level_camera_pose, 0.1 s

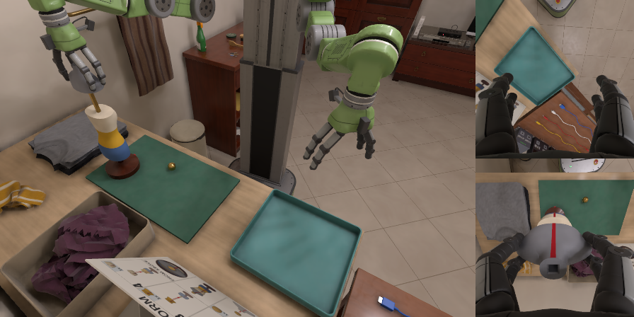R -446 358 708, 2 100 3, 86 0 -52, 92, tips 19 -56 147, 18 52 147, -18 55 147, -18 -56 147. L 246 447 475, 0 100 0, 97 0 25, 126, tips 18 74 147, 18 -74 147, -18 -74 147, -18 74 147. Base. Camera 739, 0 69 72, 100 1 0
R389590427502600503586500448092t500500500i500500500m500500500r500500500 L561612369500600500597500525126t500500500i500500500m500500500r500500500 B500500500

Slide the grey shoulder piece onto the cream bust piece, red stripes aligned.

R389593427502600504586500449077t498511500i502481500m502479500r502523500
